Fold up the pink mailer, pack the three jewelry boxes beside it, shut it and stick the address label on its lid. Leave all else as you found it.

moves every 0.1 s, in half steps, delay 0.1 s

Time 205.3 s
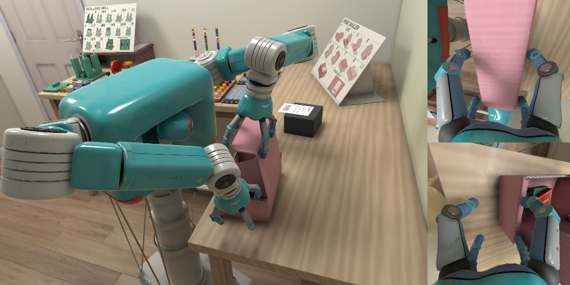C532 R500640385514590541588470537091t500448623i554500623m500552623r449500623e434560334 L510607413480598507588515545117t500565623i566500623m500435624r435500624e555569471

Ri490500501 L464510514r501500500
L486502504
hold
Ri489500501m500498500
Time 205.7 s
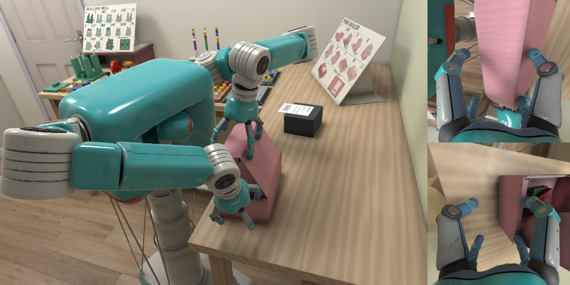C532 R500640385514590541588470537091t500448623i554500623m500552624r449500623e434560334 L504610415480598507588515544118t500566623i566500623m500435624r434500623e555569470

hold
Lr501500500
Ri488500501 L502498501
Rm500497500
Ri488500500
Ri487500500 L500496500
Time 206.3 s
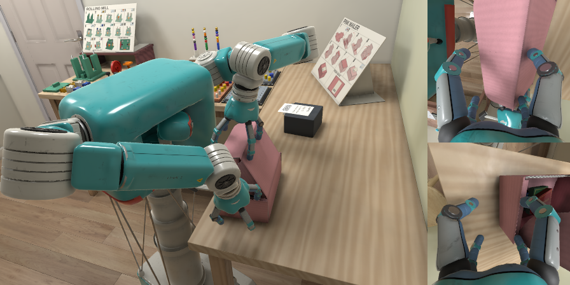C532 R500640385514590541588470537091t500448623i554500623m500552623r449500623e434561334 L504610415480598507588515544118t500566623i566500623m500435624r435500623e555569470

hold
hold
Ri486500501 L500498500
R498514501m500496501 L505504497503500505500t500491500i491500500m500507500r509500500
R498518501 L514516496505500516500t500488500i488500500m500511500r512500500
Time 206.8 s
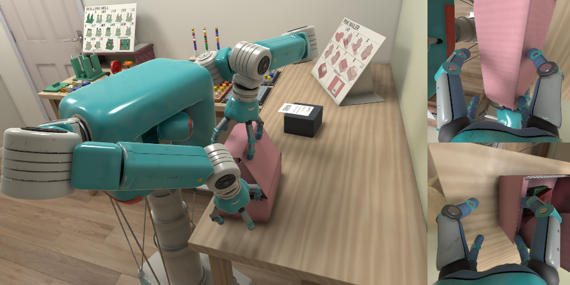C532 R500641385514590540588470537091t500448623i554500623m500553623r449500623e434560334 L504609415480598507588515544118t500566623i566500623m500435624r435500623e555569470

Ri485500501 L521524494507500525500t500489500i488500500m500511500r499500500
L523526492508500528500t500493500i488500500m500511500
Ri484500501 L519522491508500521500t500495500i488500500m500511500
L514518494504500514500t500496500i488500500m500511500
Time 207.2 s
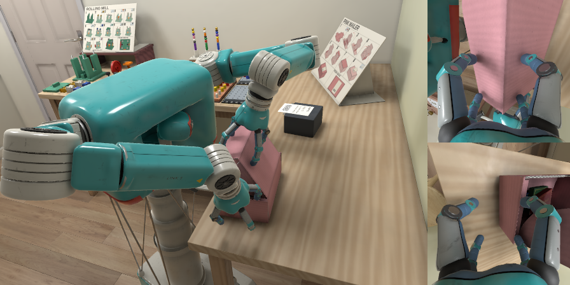C532 R500641385514590541588469537091t500448623i554500623m500552623r449500623e434561334 L508615413463592513585528546092t500553623i551500623m500448624r437500623e558579471

Rm500496501 L504514499497500495500t500494500i490500500m500511500
Ri483500501 L493514504490500470500t500493500i501500500m500504500
Rm500495501 L484512505488500463500t500493500m500498499
L486510506491500474500t500493500
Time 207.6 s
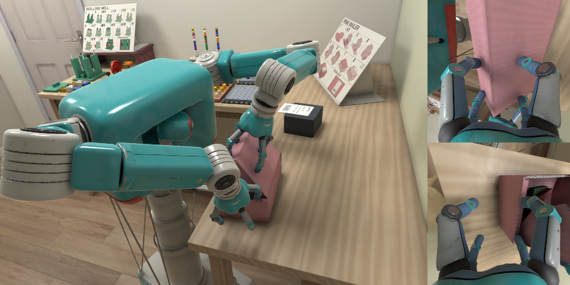C532 R500641385514590541588469537091t500448623i554500623m500552623r449500623e434561334 L508618413469595511586523545080t500548623i545500623m500455624r436500623e558578471

Ri482500501 L490510505491500476500t500494500
L488514505487500460500t500502500i491500499m500509499r508500501e482460484
L488516505486500458500t500502500i489500499m500512499r510500502e479458481
Ri481500501 L493514504490500472500t500498500i485500499m500515499r514500501
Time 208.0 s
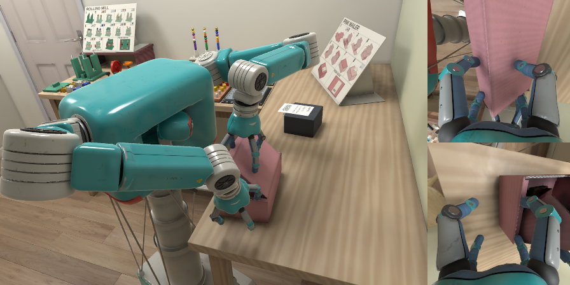C532 R500641385514590541588469537091t500448623i554500623m500552623r449500623e434561334 L506620414493600503590505544075t500542623i547500623m500453623r436500623e555572469

L498514501491500476500m500512499
Ri481500501 L498512499491500474500t500495499i491500499m500510499r508500499
Lt500495499i491500499m500509499r506500499
Ri480500501m500494501
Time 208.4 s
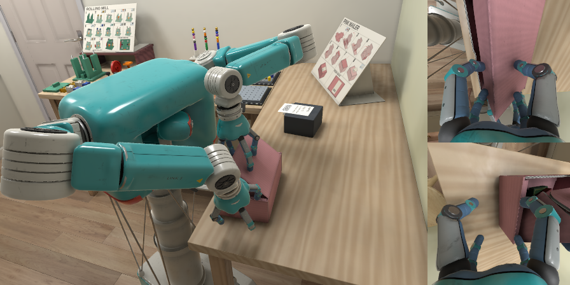C532 R500640385514590541588469537090t500448623i553500623m500552623r449500623e434561334 L505623414516599494589488544063t500541623i537500622m500464622r451500624e551566464

R502498501500500500500i480500500m500494500 L502498501
L502498499500500500500
Ri488500500m500499500
Ri505500500m500503500 L498498501
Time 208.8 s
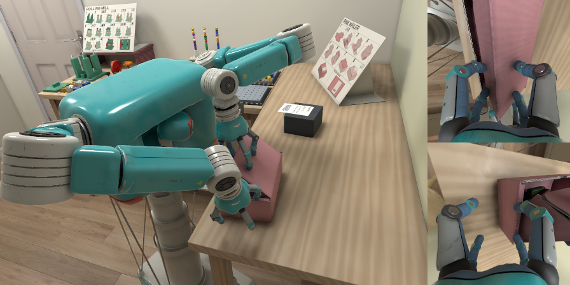C532 R500640385514589543588469536086t500448623i539500623m500547624r449500623e433562333 L505624414516599494589488544059t500540623i535500622m500468622r453500624e551566465

Ri512500500m500504500
Ri514500500m500505500
Ri515500500m500503500
R499498502i515500499
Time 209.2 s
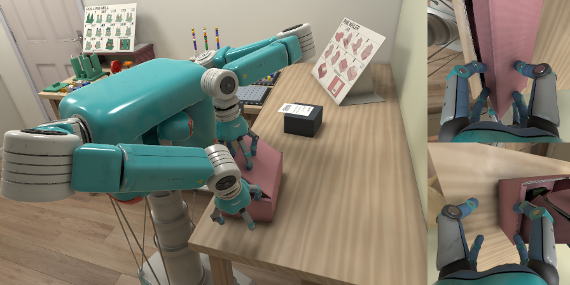C532 R500641385514590541588469537089t500448623i541500623m500551624r449500623e434561334 L505623414516599494589488544059t500541623i534500622m500469622r453500624e551566465

R497502503i516500499 L498502501498500493500
R497506503498500501500i516500499 L498508501494498486500i496500499
R495510503495500503500i514500499 L498508501494498486500t500498500i498500500m500501500r498500500
R495514503493498502500i513500499m500499500 Lt500499500i501500500m500499500r496500500
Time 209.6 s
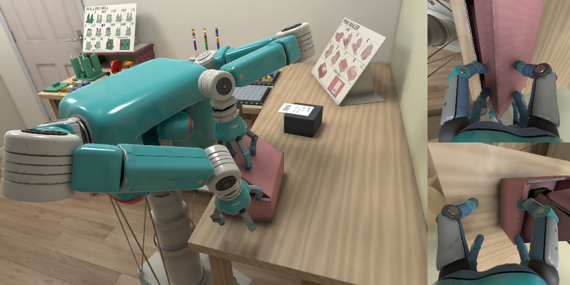C532 R500641385514590540588470537091t500448623i550500623m500553623r449500623e434561334 L505625415522597492588484544059t500541623i533500622m500469622r454500624e549565463

R494516505i512500499 L500504500499500496500i502500501m500498501r495500500
Rm500497500 L500506500498500493500m500499501
Ri506500500 L500506500t500495499i496500499m500504499r503500500
Ri502500501m500495501 L500502500499498498500m500505499
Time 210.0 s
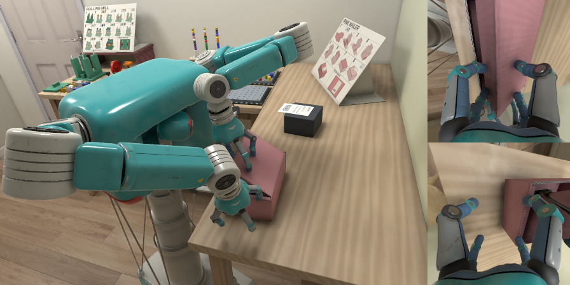C532 R500642385514591539587470538094t500448623i559500622m500555622r449500623e434561334 L504626415526596491587480544062t500542623i534500623m500467622r449500624e548565462

Ri500500501m500494501
Ri499500501m500493501
Ri497500501
Ri496500501m500492501 L500504500497500495500
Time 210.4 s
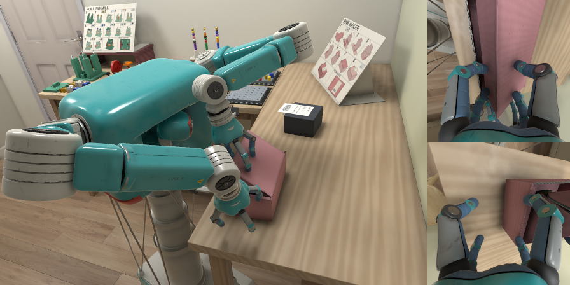C532 R500642385514591539587470538094t500448623i559500622m500555622r449500623e434561334 L504626415527596491587480545061t500541623i532500622m500467622r453500624e548565461

Ri495500501m500491501 L501512502495500488500
Ri493500502 L501516502495500484500t500496500i498500500
Ri492500502m500490502 L503518505493500481500i499500500m500504499r499500500
Ri490500502m500489502 L503516503494500486500t500497500m500503499r498500500
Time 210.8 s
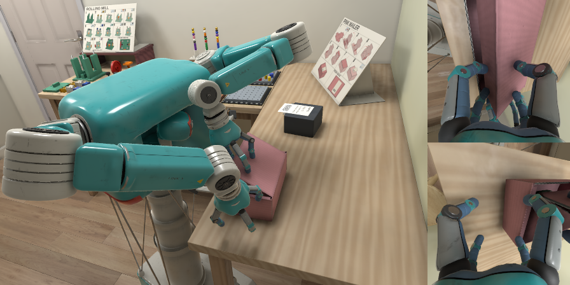C532 R500642385515591539588470538093t500448623i559500622m500555622r449500623e434561334 L504628415535593488586474545061t500541623i532500622m500467622r453500624e547564459

Ri489500501 L503512503496498493500t500498500i501500500m500503500r497500500
Ri496500500m500499500 L501506502499498498500m500500501r497500500
Ri501500499m500505499 L499500504501500498500
Lt500497500i498500500m500502500r501500500
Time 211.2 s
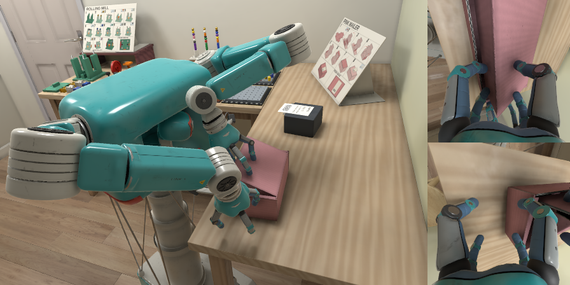C532 R500643385513591538588471538086t500448623i550500624m500547624r449500623e435561335 L505631416540590486584470546060t500541623i534500622m500467623r451500624e545564457

Lt500496500i496500499m500503499r503500500
Li495500499m500504498
Li496500499m500502499r501500500
R498496499 L498500499501500504500t500494500i496501500m500503500r501500500
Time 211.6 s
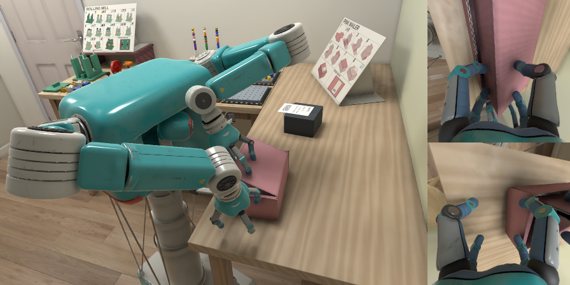C532 R500643385513592538588472539090t500448623i552500623m500551623r449500623e435561335 L505630416541590486584469545059t500541623i533500622m500469622r453500624e545564457

R497492497 L496506499503498511500t500495499i498501500m501501500r499500499
R496486493 L496510501505496518500t500496500i499501501m501500501r498500500
R495474488 L496510501504498514500t500498500
R494462486 L495510503503500511500i501500500r497500500
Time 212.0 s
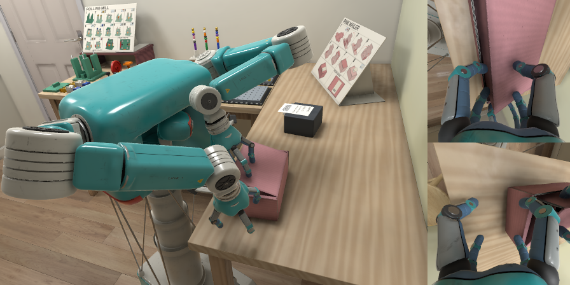C532 R499641383513592538588472539090t500448623i552500623m500551623r449500623e433560334 L504632416532594489586476546059t500540623i533500623m500468623r451500623e547567459

R493450483e475478499 L493512502504500514500m500501500
R494446486 L493514504506498521500
R495452490 L491516503506498523500t500498500
R495464494 L491518503506500521500i505500500m500493500
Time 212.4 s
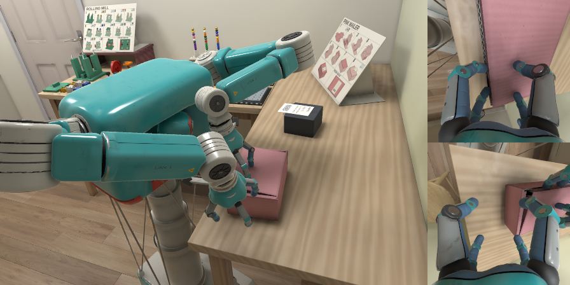C532 R498632380513592538588471539090t500448623i552500623m500551623r449500623e429556334 L503635416522597493588484546057t500540623i534500623m500470622r450500623e549570460

R498480499 L493518504506502514500
L496516507m500489502
Li502500500m500490503
Lt500498499i498500500m500493503r503500500
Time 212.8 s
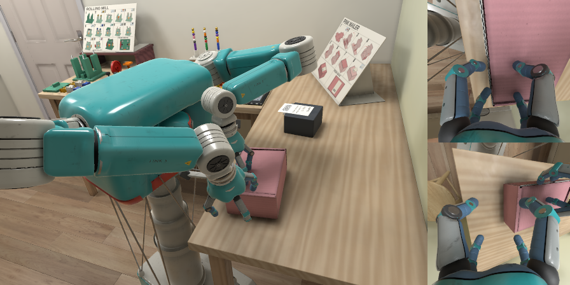C532 R498628380513592538588472539090t500448623i552500623m500551623r449500623e427555334 L501636416513599494589491545055t500539623i538500623m500471619r450500623e552574462

L499512504502500499500t500498499
hold
L501502504t500499500i500500499m500492504r499500500
L501474504i501500500m500491504
L499444502t500501500i502500500
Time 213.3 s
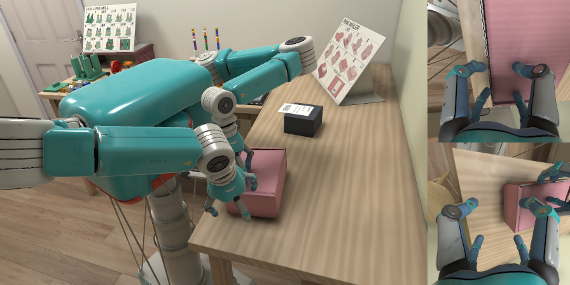C532 R498628380513592538588472539090t500448623i552500623m500551623r449500623e427555334 L501636417512599495589491545056t500537623i536500622m500469621r452500623e552573463

L498426499t500502501i503500501m500494502r509500500
L499432502m500497501
L499460502m500498500
hold
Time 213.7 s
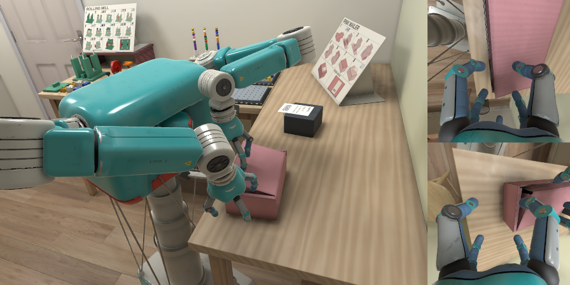C532 R498628380513592538588472539090t500448623i552500623m500551623r449500623e427555334 L501624417513599495589490545065t500539623i538500623m500461624r456500623e551567464

Li501500500
hold
hold
hold
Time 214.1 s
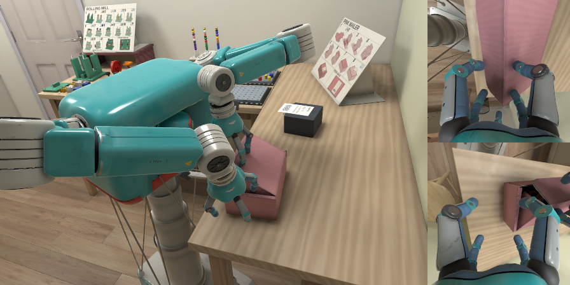C532 R498628380513592538588472539090t500448623i552500623m500551623r449500623e427555334 L501622417513599496589490545065t500539624i539500623m500461623r460500623e551566464

L499496502r501500500
hold
hold
hold
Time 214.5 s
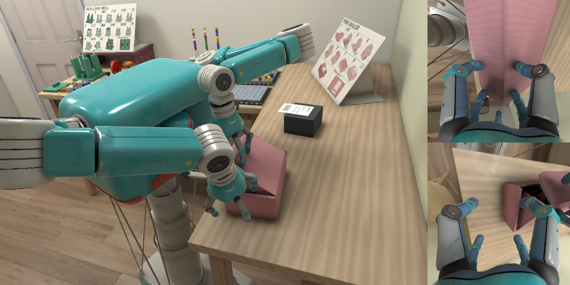C532 R498628380513592538588472539090t500448623i552500623m500551623r449500623e427555334 L502622417513599496589490545066t500539624i540500623m500461623r460500623e551566464

Lr502500500
hold
L498498501
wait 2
R519520520500498500500 L504498501503500505500t500508500i508500500m500492500r493500500
R536542538 L509498499503500511500t500514500i514500500m500486500r484500499
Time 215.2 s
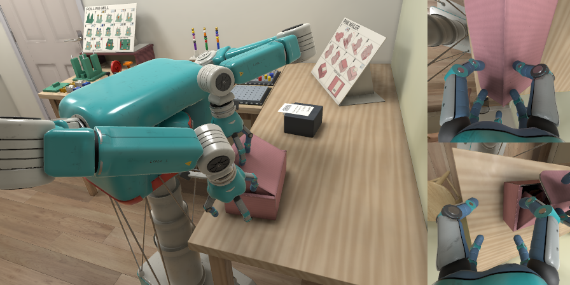C532 R499630381513592538588471539090t500448623i552500623m500551623r449500623e430556334 L501622417512599496589491545068t500541624i541500623m500460623r460500623e551567465

R536542538500498500500 L513500498504498516500r482500499
R525530527 L511500497504498516500r484500499
R510522514 L507498498504500514500m500496500r492500499
R503520505 L509498499504500514500t500502499r501500500
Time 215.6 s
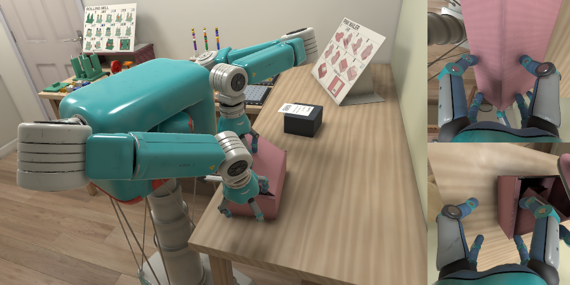C532 R505637387512592538587472540090t500448623i552500623m500551623r449500623e438560337 L504622416502600499589499545092t500553624i553500623m500448623r443500623e554569467

R499516502e506504502 L513500498504500514500r504500500
R498512499e504502501 L511500497505500512500r505500501
R498510501e502506499 L506498500503500509500
R498514501500500500500e504508499 L504498499
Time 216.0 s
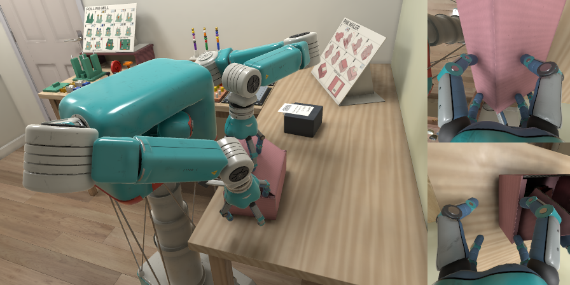C532 R506640387513591539587471540090t500448623i553500623m500552623r449500623e439561337 L506622416492600502589506545094t500554623i553500623m500447623r445500623e556573470

hold
Ri498500501 L502500501502498501500t500499500
hold
Ri497500502 L499498502500500500500r501500500
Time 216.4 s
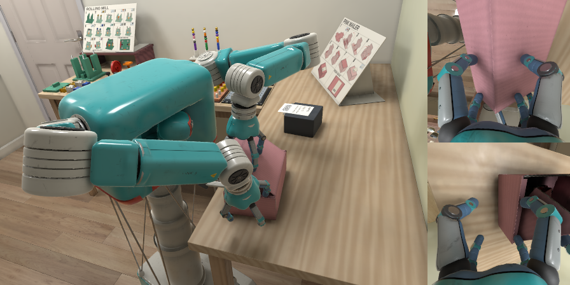C532 R506640387514591540587470539090t500448623i553500622m500552623r449500623e439562336 L507623416491600503589507546094t500554623i553500623m500447623r446500623e557574470

hold
R496512501i496500502 L499498502499500498500t500496501i496500500m500504500r504500500
R496514501 L497500503497502489500t500488501i489500500m500511500r512500500
R496518501i495500502 L494502505494504479500t500489500i489500500m500512500r512500500
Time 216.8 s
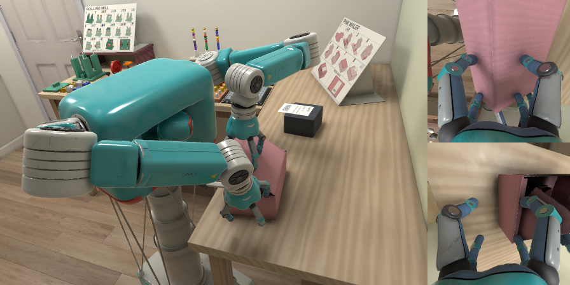C532 R506640387513590541587470539090t500448623i554500623m500552623r449500623e439562336 L507623416493600502589506546091t500552623i553500623m500448623r447500623e557574470

Rm500500501 L495504503493504481500i489500500m500511500r512500500
Ri494500502 L498502501495502488500t500496500i501500500m500505500r505500500
Rm500499501 L499504502496500486500t500501500i499500500m500501500r501500500
Ri493500502 L499504502494500479500t500495500i491500499m500509499r509500499
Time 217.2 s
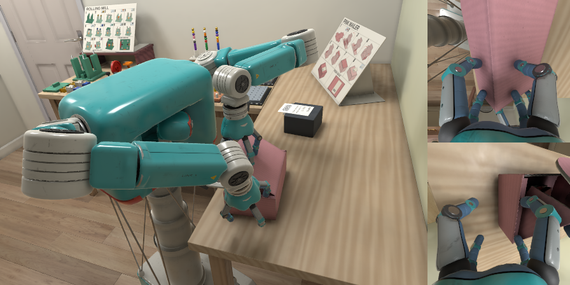C532 R506641387513590541587469539091t500448623i554500623m500552623r449500623e439563336 L506624416505600498590496544071t500542623i545500623m500457623r457500623e555571468

L502502501495500484500t500495499r508500499
Ri492500502 L502502499495500488500
L504504499495500484500t500501500i498500500m500499500r498500500
Ri491500502 L504506499494500479500
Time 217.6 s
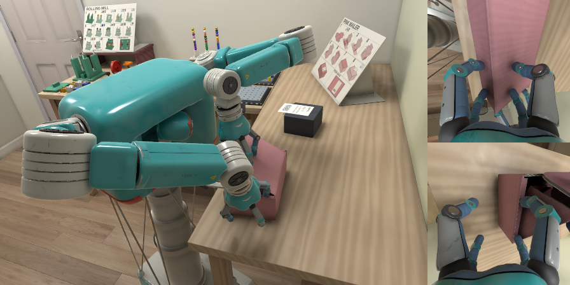C532 R506641387514590541587469538091t500448623i554500623m500552623r449500623e439563336 L506625416517598494589487544062t500537623i540500623m500462623r463500623e553568466

L504504499495500484500
Rm500498500 L504504499497500491500m500498500
Ri490500501
hold
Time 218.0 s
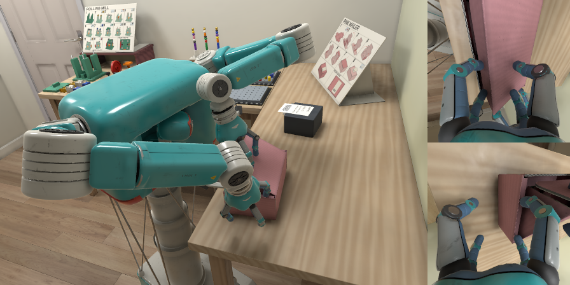C532 R506640387513590541587469538091t500448623i554500623m500552623r449500623e439563336 L507626416527596491587480545066t500540623i541500623m500460623r460500623e550566464

Ri489500501
Li498500500
Ri488500501 L500502500499500498500
L495512503496500486500
L490520505492500477500
Ri487500501m500497501 L490520505492500479500
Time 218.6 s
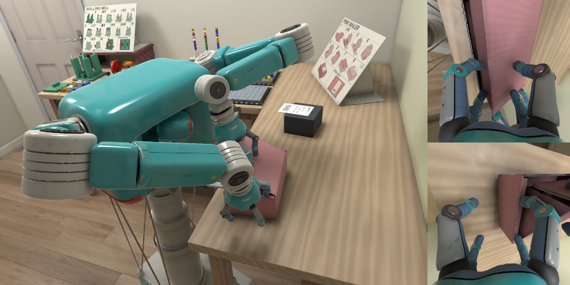C532 R506641387513590541587470538091t500448623i554500623m500552623r449500623e439563336 L507627416531594490586477546067t500540623i541500623m500460623r460500623e549566462

R496516501 L493516504497500491500i498500500m500501500
R494508498 L491512503504500514500i498500501
R494498494i486500500 L486510504510500530500i498500501
R493484489 L488506505508500528500
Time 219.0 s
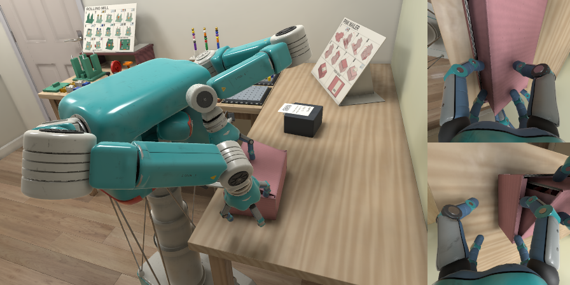C532 R506640387513590541587470538091t500448623i553500623m500553623r449500623e439563336 L504631417536593488584473546066t500540623i540500623m500460623r460500623e547567458

R492470485i488500500 L488504505507500519500i501500500
R490456484i503500500m500501500 L486504504510500528500r502500500
R491452483i509500500e477476499 L486506504513500540500
R495456484i510500500m500502499 L491506503511500533500e522526523
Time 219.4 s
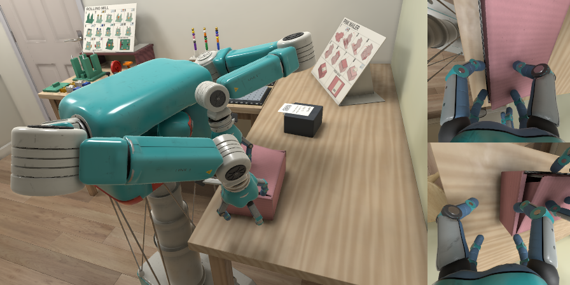C532 R504635384513591539587471539088t500448623i541500623m500550624r449500623e435560335 L501632418517598494588488545066t500540623i539500624m500460623r459500623e551572462

R496464486 L491504503506500521500r501500501e509514511
R494476494 L491504503508500523500r501500501e514528515
R496490499 L495508503510500528500e518540518
L498506501508500523500e512530514
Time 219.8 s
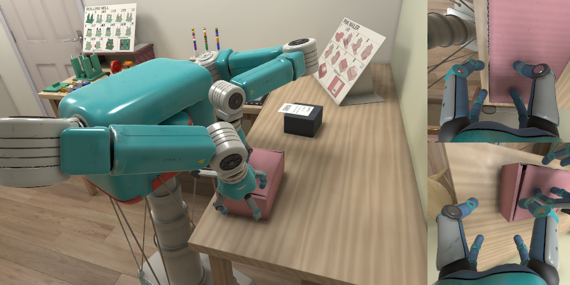C532 R503628381513591539587471540090t500448623i551500624m500552623r449500623e432556335 L499634418495600501589504545066t500540623i540500624m500460623r460500623e555578466

L495504503504500514500
L495502503503500505500
L498504501
L499504502
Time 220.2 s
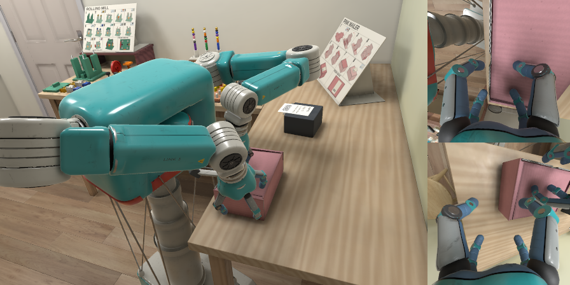C532 R503628381513591539587471540090t500448623i551500623m500552623r449500623e432556335 L498635419483599505588513545066t500540623i540500624m500460623r461500623e557582468

hold
Lr499500500
hold
L499504502
L499508502
L499514502r498500500
Lt500500501
Lr498500501
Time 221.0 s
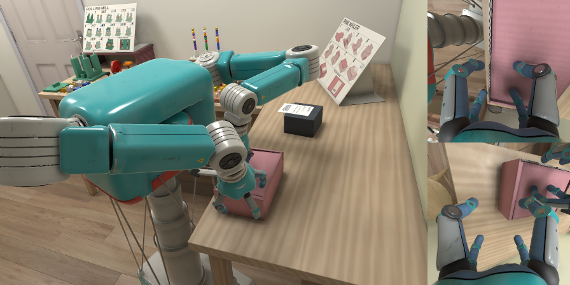C532 R503628381513591539587471540090t500448623i551500623m500552623r449500623e432556335 L498635419485599505589512545066t500540622i540500624m500460623r461500622e557582468

hold
hold
L499506502
L499500502r497500501
R500498500 L499494502r497500501
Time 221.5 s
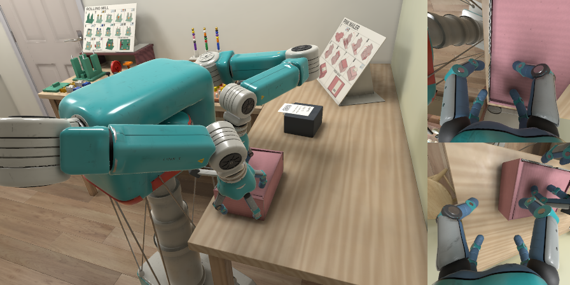C532 R503628381513591539587471540090t500448623i551500623m500552623r449500623e432556335 L498635419485599505589511545066t500539623i540500624m500460623r461500623e557582468

L499490502
L499486502
L498484501r501500500
hold
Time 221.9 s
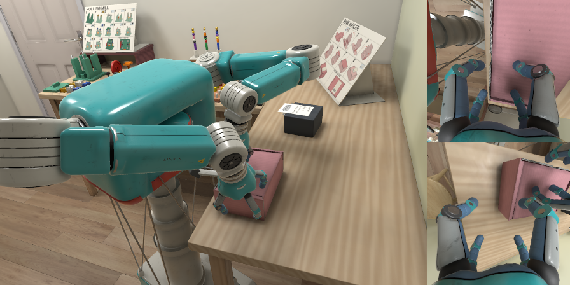C532 R503628381513591539587471540090t500448623i551500623m500552623r449500623e432556335 L498633419484599505588512545066t500540624i540500624m500460623r459500624e557581468

hold
hold
R498478501 L498474508
R498460501 L494448513
